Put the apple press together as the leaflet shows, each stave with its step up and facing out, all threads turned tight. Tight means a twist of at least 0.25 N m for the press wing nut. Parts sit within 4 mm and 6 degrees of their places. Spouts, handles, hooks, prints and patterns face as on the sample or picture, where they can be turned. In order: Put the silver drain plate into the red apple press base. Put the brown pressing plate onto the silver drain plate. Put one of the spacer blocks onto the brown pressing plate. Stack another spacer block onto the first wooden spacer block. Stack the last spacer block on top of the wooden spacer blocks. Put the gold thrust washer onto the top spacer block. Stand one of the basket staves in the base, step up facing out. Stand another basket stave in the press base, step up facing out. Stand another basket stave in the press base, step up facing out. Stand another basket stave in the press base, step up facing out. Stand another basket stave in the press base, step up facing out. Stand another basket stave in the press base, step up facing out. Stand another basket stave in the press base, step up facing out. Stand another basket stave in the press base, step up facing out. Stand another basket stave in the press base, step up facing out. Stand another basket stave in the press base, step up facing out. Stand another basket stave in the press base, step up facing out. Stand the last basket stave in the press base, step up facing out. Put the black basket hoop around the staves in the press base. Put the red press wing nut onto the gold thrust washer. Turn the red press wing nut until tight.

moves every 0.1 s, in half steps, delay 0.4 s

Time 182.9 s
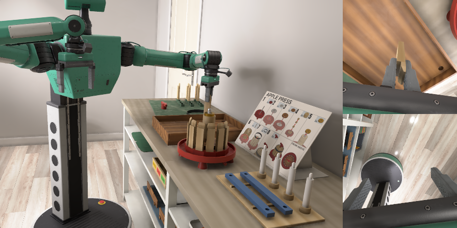C515 R419555524500600500437501423110e328515507 L550587638498600502439500421013e528545730

L522496370499548498500
L524496370498548500500
L523496374498546500500
L521496382499544498500
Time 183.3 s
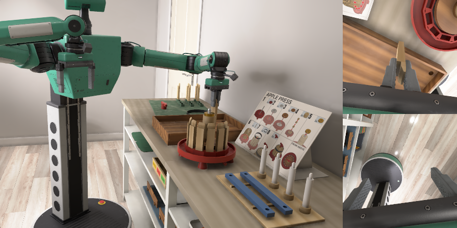C515 R419555524500600500437501423110e328515507 L555586609498600503415500448013e534545701

L518502406499536498500
L515510434499526498500
L510520467499514498500
L506526491499506498500
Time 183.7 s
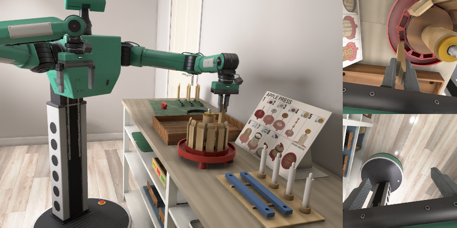C515 R419556524500600500437501423110e327515507 L559586582498600503402499480013e531542671

L503518503
hold
hold
hold
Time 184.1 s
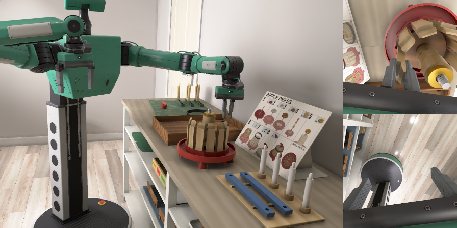C515 R419556524501600500437501423110e327515507 L562589569500600503400500497013e523540652

L499498504
hold
L503500507
L502498509
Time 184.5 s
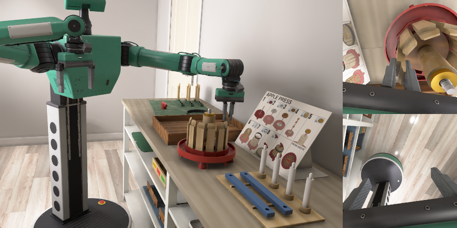C515 R419556524501600500437501423110e327515507 L562590569500600503400500497013e523541652

hold
hold
hold
L499504506
